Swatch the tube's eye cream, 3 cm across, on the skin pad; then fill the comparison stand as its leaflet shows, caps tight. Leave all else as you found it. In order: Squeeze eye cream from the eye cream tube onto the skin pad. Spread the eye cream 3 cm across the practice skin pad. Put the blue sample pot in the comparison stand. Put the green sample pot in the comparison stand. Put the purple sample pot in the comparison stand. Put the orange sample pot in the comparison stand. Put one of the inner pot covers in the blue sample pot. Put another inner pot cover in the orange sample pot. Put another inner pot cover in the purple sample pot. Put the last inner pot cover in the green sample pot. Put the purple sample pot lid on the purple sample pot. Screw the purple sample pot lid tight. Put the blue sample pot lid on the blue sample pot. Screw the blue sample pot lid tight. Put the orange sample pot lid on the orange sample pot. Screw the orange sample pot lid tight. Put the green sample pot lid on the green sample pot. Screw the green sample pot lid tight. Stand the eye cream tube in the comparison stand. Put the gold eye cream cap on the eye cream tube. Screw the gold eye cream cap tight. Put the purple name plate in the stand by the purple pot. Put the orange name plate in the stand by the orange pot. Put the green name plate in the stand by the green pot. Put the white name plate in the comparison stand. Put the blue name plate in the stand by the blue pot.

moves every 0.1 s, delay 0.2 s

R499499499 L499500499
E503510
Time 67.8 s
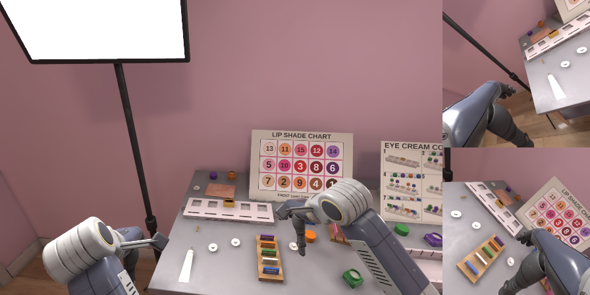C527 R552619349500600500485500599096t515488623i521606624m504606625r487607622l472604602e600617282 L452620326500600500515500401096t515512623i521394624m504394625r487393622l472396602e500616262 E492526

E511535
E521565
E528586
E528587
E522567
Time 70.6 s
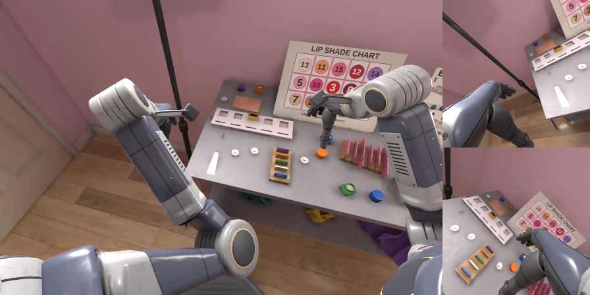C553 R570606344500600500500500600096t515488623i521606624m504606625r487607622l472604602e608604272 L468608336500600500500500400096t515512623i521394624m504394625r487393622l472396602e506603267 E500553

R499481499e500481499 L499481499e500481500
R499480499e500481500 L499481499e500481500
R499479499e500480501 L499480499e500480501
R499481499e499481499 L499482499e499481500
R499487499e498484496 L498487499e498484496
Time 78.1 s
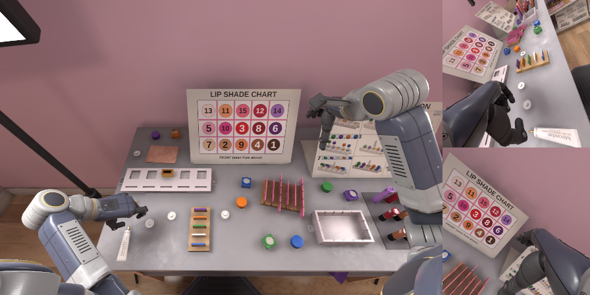C553 R570608344500600500500500600096t515488623i521606624m504606625r487607622l472604602e608606271 L432666297500600500409500459020t517478606i517428607m506457574r490460566l478461560e454635237 E500553

L491514489500518500500
L490515488500517500500e480498494
L490515489500514500500
L492512490500510500500
L494509492500508500500
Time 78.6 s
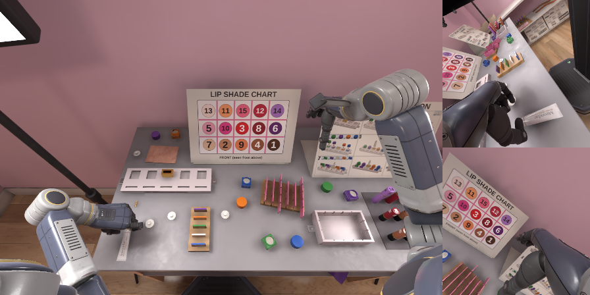C553 R570608344500600500500500600096t515488623i521606624m504606625r487607622l472604602e608606271 L427674292500600500400500490020t517478606i517428607m506457574r490460566l478461560e444634234 E500553

L496506495500505500500
hold
L500500499
hold
hold
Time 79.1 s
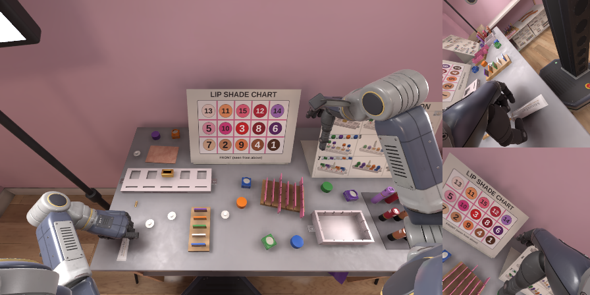C553 R570608344500600500500500600096t515488623i521606624m504606625r487607622l472604602e608606271 L425678289500600500400500501020t517478606i517428607m506457574r490460566l478461560e442634234 E500553

hold
L501504499
L501508498
L501512498
L501513499500501500500
L500511499
L499507499t500497500i500503500
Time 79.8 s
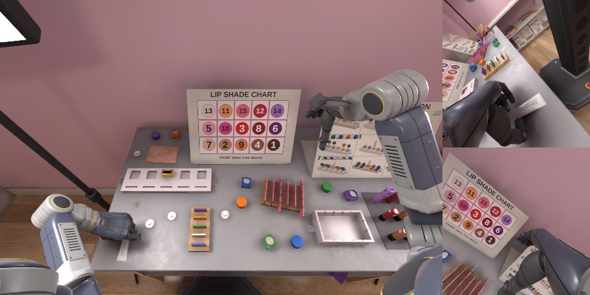C553 R570608344500600500500500600096t515488623i521606624m504606625r487607622l472604602e608606271 L425683289500600499400500501020t517478606i517428607m506457574r490460566l478461560e443634234 E500553

L500504499t499498500i500502500m500500499r500500499l501500499
Lt500498500i500502500m500499500r500500499
L500500499t500499500i500501500m500500499
Lt500498500i500502500m500500497r500500498l500500498
Li500503499r500500497l500500497
